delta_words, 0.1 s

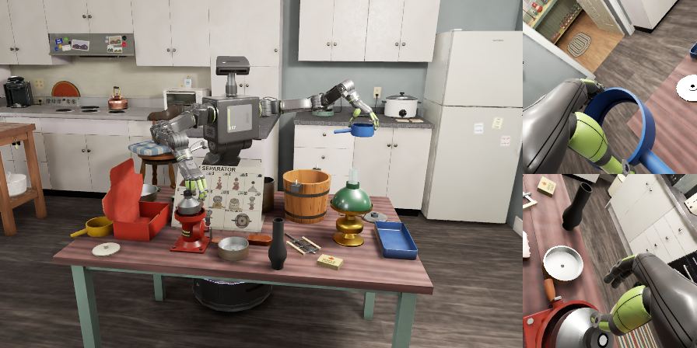R -242 516 1379, 0 100 0, 60 0 -80, 48, tips 20 15 124, 24 78 126, 6 78 125, -10 40 66, -21 39 59. L 519 351 1940, 0 100 0, -90 -1 43, 96, tips 16 19 120, 21 -110 122, 4 -109 125, -12 -105 123, -28 -103 103. Base. Camera 748, 0 30 95, 100 -1 0

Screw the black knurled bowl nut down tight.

R left 15 near 5 ccw 5 close 3t496503500i500500500m500500500r500500500l500500500 L up 1t497486503i499518505m500513502r501506502l500500500 B500500500
